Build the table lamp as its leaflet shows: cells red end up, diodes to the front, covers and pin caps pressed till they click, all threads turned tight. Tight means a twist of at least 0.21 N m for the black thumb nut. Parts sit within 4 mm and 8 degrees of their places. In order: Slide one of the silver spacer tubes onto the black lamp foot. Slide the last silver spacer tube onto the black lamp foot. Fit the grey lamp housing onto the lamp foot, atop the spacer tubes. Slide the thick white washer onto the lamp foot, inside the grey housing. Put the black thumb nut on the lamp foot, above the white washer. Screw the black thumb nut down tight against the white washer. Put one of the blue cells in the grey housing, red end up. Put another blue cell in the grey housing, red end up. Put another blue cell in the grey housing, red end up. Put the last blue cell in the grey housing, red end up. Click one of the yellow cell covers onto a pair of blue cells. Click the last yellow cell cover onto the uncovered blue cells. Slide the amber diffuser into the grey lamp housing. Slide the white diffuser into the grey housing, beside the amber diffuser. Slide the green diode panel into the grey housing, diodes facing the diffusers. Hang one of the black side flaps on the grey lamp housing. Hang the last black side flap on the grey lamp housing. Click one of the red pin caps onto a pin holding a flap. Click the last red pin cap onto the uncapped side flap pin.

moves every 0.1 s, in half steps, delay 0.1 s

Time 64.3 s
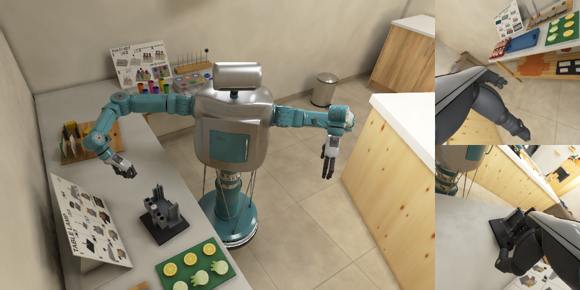C541 R414738458500600500599500484011t518528607i518564608m506545563e392688531 L619707457500600500518500598096t515512623i521394624m504394625e660701526

R598478408498444499500
R597480410500446500500
R594482413500448500500t498503498i501492496
R585488422500452500500
R573498436498460499500e584496402
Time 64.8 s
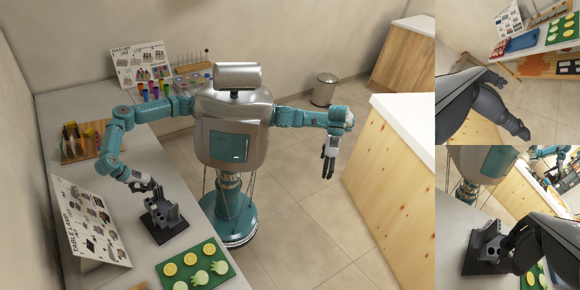C541 R436733437500600501596500528011t517528607i518564608m506545563e409684496 L619707457500600500518500598096t515512623i521394624m504394625e660701526

R551514455498472499500
R531526470499482502500
R515532487
R504528495500498500500
R500516500498500499500
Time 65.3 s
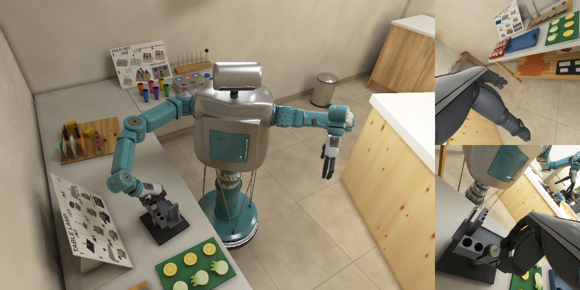C541 R444739430500600501591500542011t516528607i518564608m506545563e420687485 L619707457500600500518500598096t515512623i521394624m504394625e660701526

hold
hold
R497500501
R494502499503500503500
R492502499505500504500
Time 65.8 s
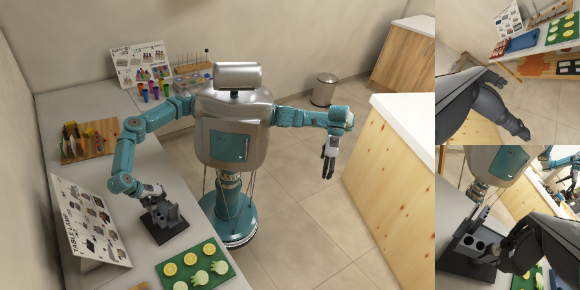C541 R443740430499600500591500542011t516528607i518564608m506545563e420687485 L619707457500600500518500598096t515512623i521394624m504394625e660701526

R494506499503500503500
R497510501
R500512500
R500512500
R500512500
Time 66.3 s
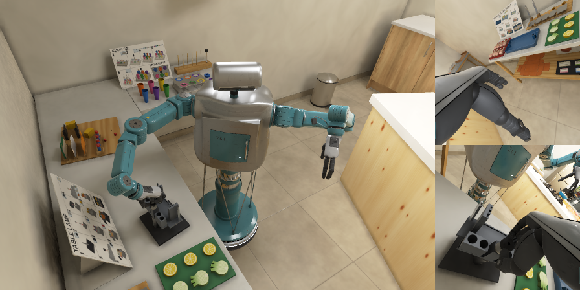C541 R442743430498600502591501542011t516528607i518564608m506545563e421688484 L619707457500600500518500598096t515512623i521394624m504394625e660701526

R500512500
R500510500
hold
hold
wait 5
R498500499500524500500
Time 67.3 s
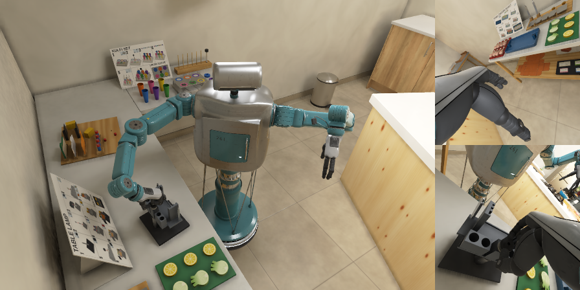C541 R442744430498600502591501542011t516528607i518564608m506545563e420689484 L619707457500600500518500598096t515512623i521394624m504394625e660701526

R496502498500552500500e455492537
R495502498500578500500t501503498
R495500498499594502500
R494500499499602502500e433480582
R494500499498602499500
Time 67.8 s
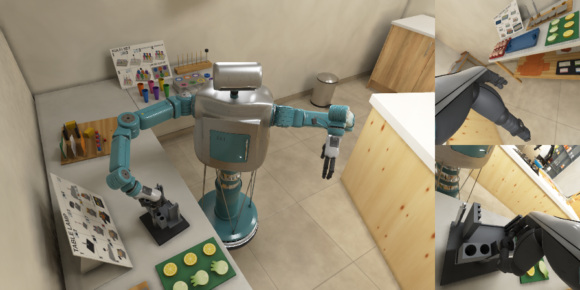C541 R442744429497600503596503474011t517528607i518564608m506545563e406686499 L619707457500600500518500598096t515512623i521394624m504394625e660701526

R494500499499598497500e460474565
R494502499498592499500
R496502500498582499500
R495500502498570499500
R497500501499546497500
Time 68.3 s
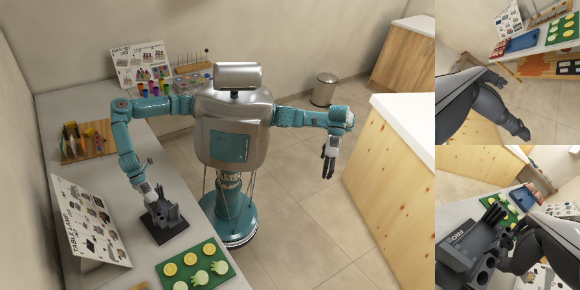C541 R441745429500600503555503416011t518528607i518564608m506545563e399678512 L619707457500600500518500598096t515512623i521394624m504394625e660701526

R497500501498520499500
hold
hold
Rt498503499i501493497
R498498499t499501499i500497499
R498496499t500499500i500500501
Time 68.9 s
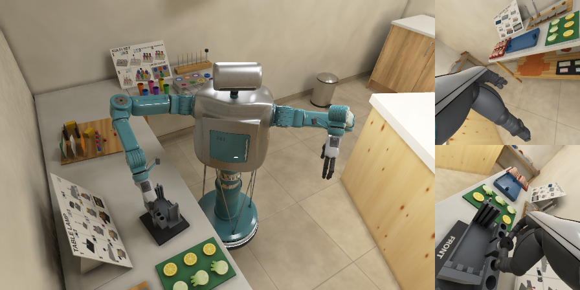C541 R441744430501600502542502409011t518528607i518564608m506545563e399677512 L619707457500600500518500598096t515512623i521394624m504394625e660701526

R496496498i500501500
R496494498t500498499i500501499
R499492497t500498500i500502499
R500492496t500495501i500503499
R500494491t499491501i499510500m500499505
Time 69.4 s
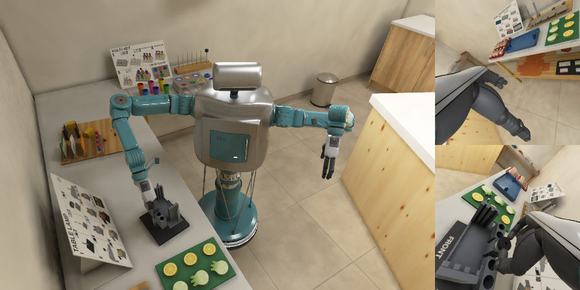C541 R441743429501600502542502409016t518524607i517567608m506545563e399677512 L619707457500600500518500598096t515512623i521394624m504394625e660701526

R499494488t497488505i498514504m500500506
R498496486499500502500t497486511i498517512m500501507
R497498483t498486515i499513517m500500506
R498498479497500501500t501490512i500508512m500499505
R499498482t501496506
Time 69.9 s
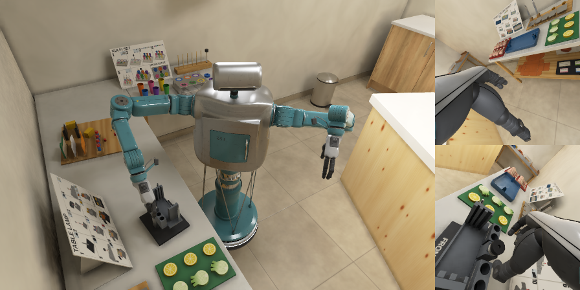C541 R440742425500600501542501409046t515505622i515589624m506544572e401677510 L619707457500600500518500598096t515512623i521394624m504394625e660701526

R499498487i500502501m500500502
R499500493t501499501
hold
Rt499498500
hold
hold
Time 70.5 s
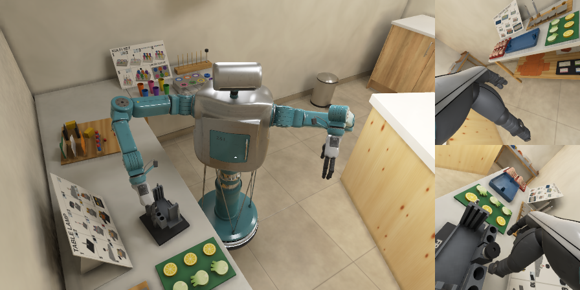C541 R440742423500600501542501409049t516503625i515591625m506544574e401677508 L619707457500600500518500598096t515512623i521394624m504394625e660701526

R516500503
R532500506498500499500
R539498506
R539498502
R536500488t501503500
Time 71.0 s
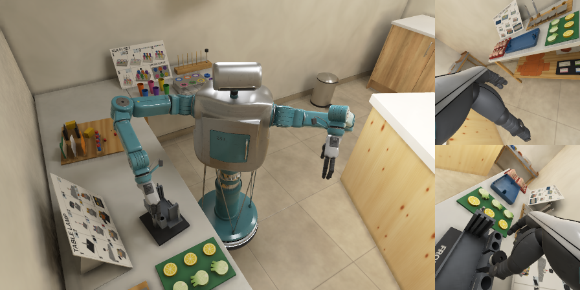C541 R447742424500600500542500409053t514499624i515591625m506544574e403676507 L619706457500600500518500598096t515512623i521394624m504394625e660701526

R528500473
R510498463t501507501
R491498461t498508501
R470500473t496508500
R458502490t492505500
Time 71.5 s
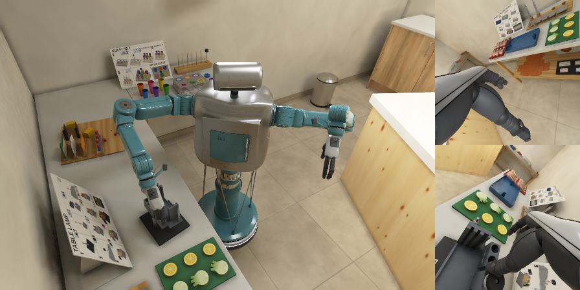C541 R449741417501600500542500409045t522507625i515591625m506544574e406677501 L619707457500600500518500598096t515512623i521394624m504394625e660701526

R458504510t491500499
R468504527t491494500
R487504538t494490499e480496530
R509504539t499487500e489490526
R527502528t503489500
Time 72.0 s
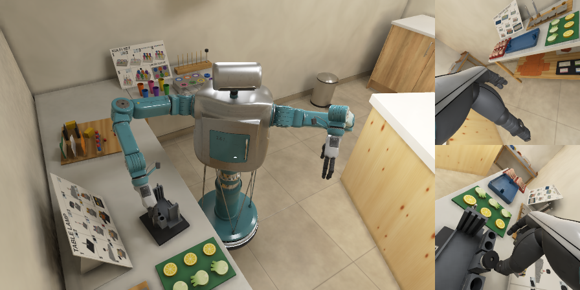C541 R444742423500600500542500409048t506504623i515591625m506544574e402677507 L618707457500600500518500598096t515512623i521394624m504394625e660701526

R536500512t506492500
R535500490t508497500
R528500473t508502501
R510498463t506505501
R491500461t502507501
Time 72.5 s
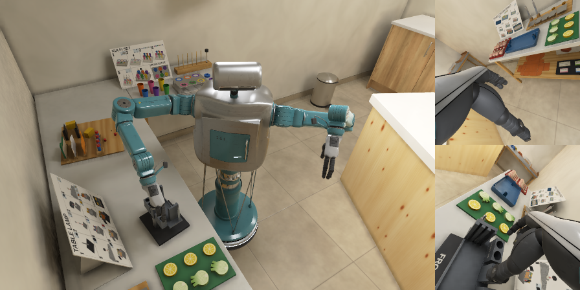C541 R450742419500600501542500409056t522496624i515591625m506544574e406676502 L619707457500600500518500598096t515512623i521394624m504394625e660701526

R473500472t497508501
R459500488t493508501
R456502506t491506501
R463504525499498502500t487499500
R482506540t486491499e479496532
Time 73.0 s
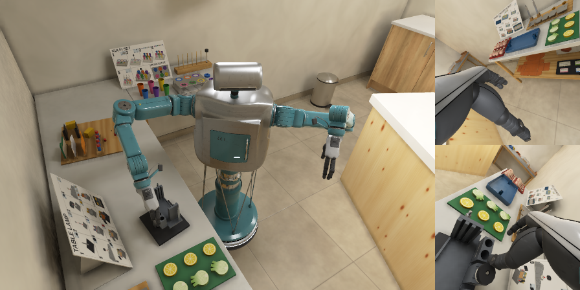C541 R444740418501600499541499409033t522519625i515591625m506544574e404677504 L619707456500600500518500598096t515512623i521394624m504394625e660701526

R500508544t486482499e488492527
R519510535t492474499
R534510522t498470499
R538506499t511475499
R531500479t515489500
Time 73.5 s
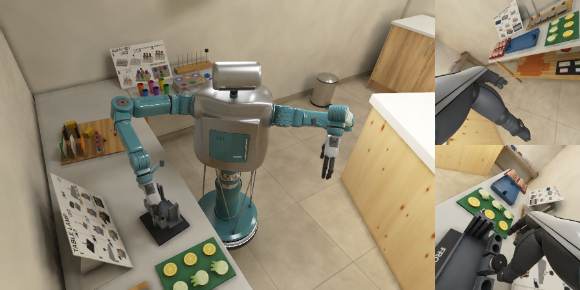C541 R448742423500600500542500409059t502493621i515591625m506544574e403676505 L618706457500600500518500598096t515512623i521394624m504394625e660701526

R513500466t513498501
R495500463t511506502
R475498469t505510502
R462500483t496515502
R459502503t493513501
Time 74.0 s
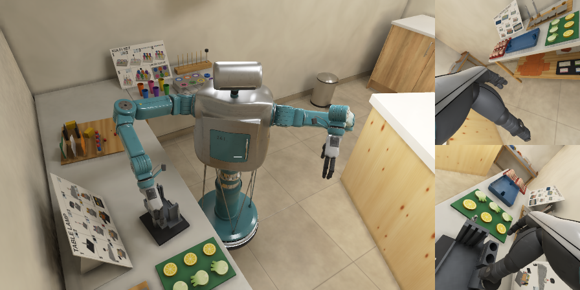C541 R448741417501600500541500409059t533493622i515591625m506544574e406677502 L619707457500600500518500598096t515512623i521394624m504394625e660701526

R461502520t483512501
R462504527t478508501
R466506526t475506501
R474504515t473505501e487500520
Rt483506499
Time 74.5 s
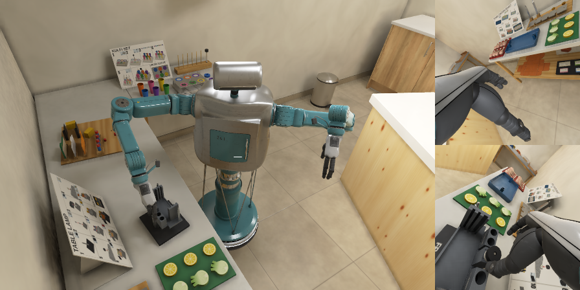C541 R440742423500600500541500409046t514506623i515591625m506544574e401678509 L618706457500600500518500598096t515512623i521394624m504394625e660701526

Rt498499501
Rt505496501
hold
R506502501t505498501
R520500505
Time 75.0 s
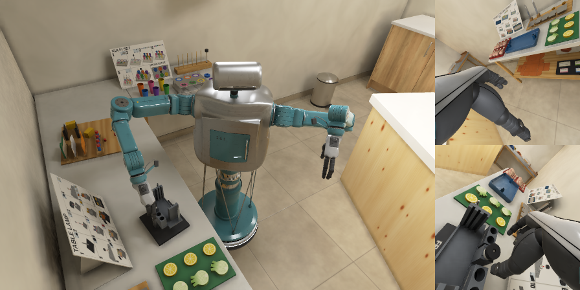C541 R441742423500600500542500409049t514503624i515591625m506544574e401678509 L619706457500600500518500598096t515512623i521394624m504394625e660701526

R531500505
R537500506
R537500495
R533498480
R519498467t501506500
